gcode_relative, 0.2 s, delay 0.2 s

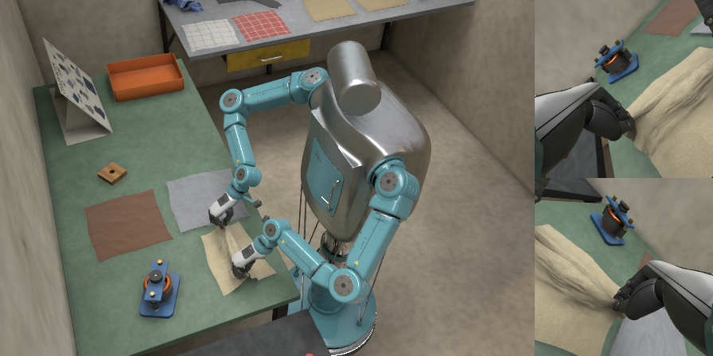R 439 -114 66, 0 0 -100, 100 -1 0, 0, tips 15 35 124, 21 47 125, 5 45 123. L 440 96 67, 0 0 -100, -100 1 0, 0, tips 15 -39 123, 21 -44 123, 4 -46 125. Base. Camera 777 954 1512, -29 -61 -73, -92 40 3

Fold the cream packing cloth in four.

T1 G91 G1 X2.6 Y0.6 Z11.2
T2 G91 G1 X3.0 Y0.0 Z11.0
